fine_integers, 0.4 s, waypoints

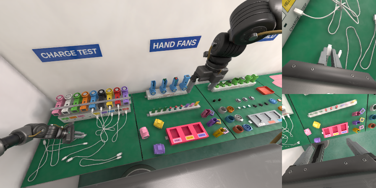R 414 -359 479, 0 0 -100, 0 -100 0, 110. L 468 374 52, 10 -55 -83, -98 -18 0, 15. Base. Camera 127 -14 838, 64 -12 -76, -18 -98 0
41394,-35916,47859,-31411,11,0,11000,46778,37424,5224,20686,-17262,6271,1479,0,0,0

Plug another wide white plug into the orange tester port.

41394,-35908,47865,-31414,12,-8,11000,49796,40653,7710,25108,-12081,7706,30,39,0,-8
